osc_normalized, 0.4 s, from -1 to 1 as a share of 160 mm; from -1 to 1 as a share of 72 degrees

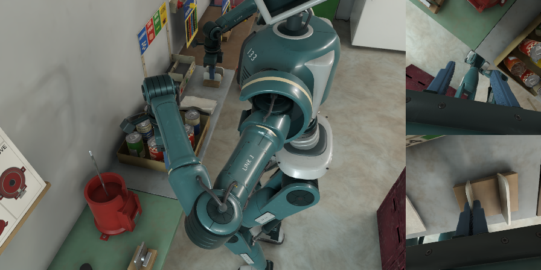R 323 -344 843, 1 1 -100, -3 -100 -1, 3. L 294 297 1045, 1 0 -100, 40 -92 0, 61. Base. Camera 50 829 1692, 19 -68 -71, -97 -24 -3

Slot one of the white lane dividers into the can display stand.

[0.030, -0.006, 0.121, 0.000, 0.000, 0.000, 1.00, 0.000, 0.000, 0.000, 0.000, 0.000, 0.000, -0.11, 0.000, 0.000, 0.000]
